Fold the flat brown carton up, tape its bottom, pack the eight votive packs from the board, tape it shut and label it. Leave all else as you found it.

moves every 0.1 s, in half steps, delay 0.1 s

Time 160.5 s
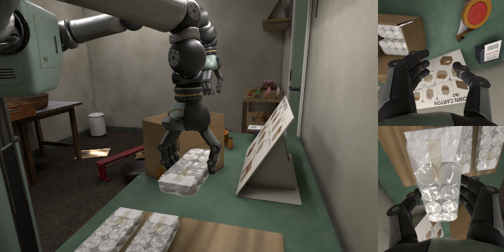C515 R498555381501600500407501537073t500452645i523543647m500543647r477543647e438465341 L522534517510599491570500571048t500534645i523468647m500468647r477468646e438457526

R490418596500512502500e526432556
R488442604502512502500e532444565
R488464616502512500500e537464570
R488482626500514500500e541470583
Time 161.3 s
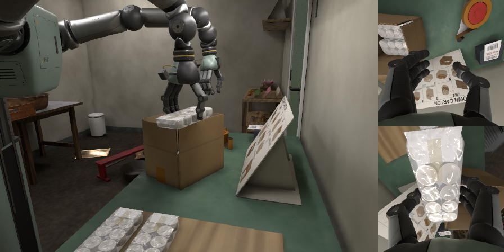C515 R494539431500600499417501556073t500452645i523543647m500543647r477543647e452445370 L522534517510599491570500571048t500534645i523468647m500468647r477468646e438457526

R484500633502516500500e530508610
R484498633500514500500e520506616
R485498632500514498500e507494624
R485498621500514498500e498496616
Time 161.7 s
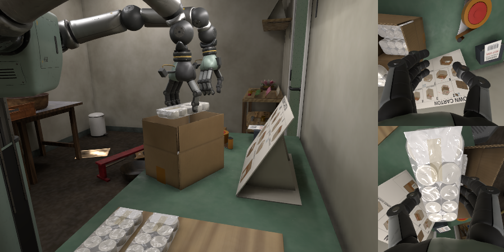C515 R491539460500600499424500565073t500452645i523543647m500543647r477543647e458445394 L522534517510599491570500571048t500534645i523468647m500468647r477468646e438457526

R490496575e498504573
R495496526502504500500e501508525
Re502504502
hold
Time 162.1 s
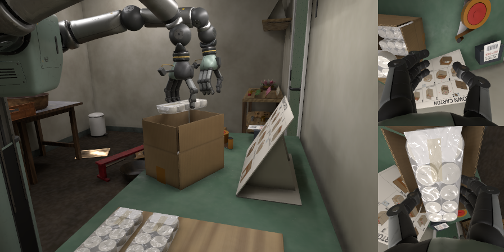C515 R490539474500600499428500570073t500452645i523543647m500543647r477543647e458445410 L522534518510599490570500571048t500534645i523468647m500468647r477468646e438457526

R497504495504498501500
R491544502514498513500
R487586506524498523500
R487606506526500525500
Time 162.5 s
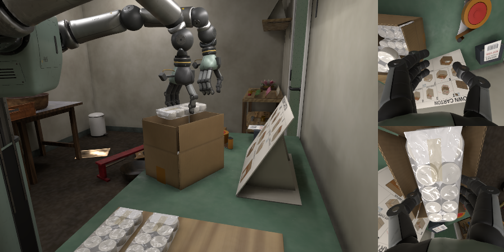C515 R489546474493600506428491569073t500452645i523543647m500543647r477543647e459448407 L522533518510599491570500571048t500534645i523468647m500468647r477468646e438457526

R484608507523500521500
R482602509514500513500e512572500
R484588511507500505500
R484576511
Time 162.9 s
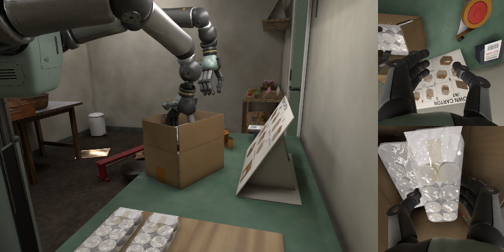C515 R486569476480596520431472566073t500452645i523543647m500543647r477543647e464466402 L522534517510599491570500571048t500534645i523468647m500468647r477468646e438458526

R488560508502500500500
R493536503
hold
hold
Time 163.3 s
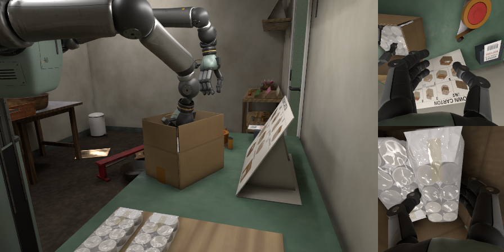C515 R484580478479596521431471566073t500452645i523543647m500543647r477543647e464475405 L522534517510599491570500571048t500534645i523468647m500468647r477468646e438458526

hold
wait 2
R498500498t500525497i500487499m500485499r500487499
R499500496t500511500i500494500m500493500r500494500
R501500496t500499500i500500501m500501500r500500501
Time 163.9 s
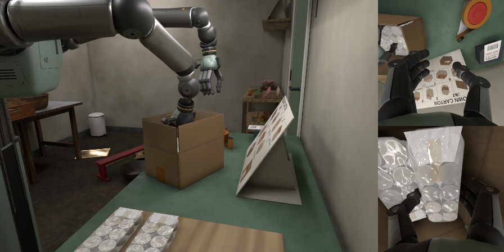C515 R484580478480596521431471566073t500452645i523543647m500543647r477543647e464475405 L522534517510599491570500571048t500534645i523468647m500468647r477468646e438458526

R501490496500500500500i500501500r500501500
R503444493498500500500t500499500
R508392491496500497500i500501500m500501500r500501500
R507370487495500495500t500497500i500505500m500505500r500505500
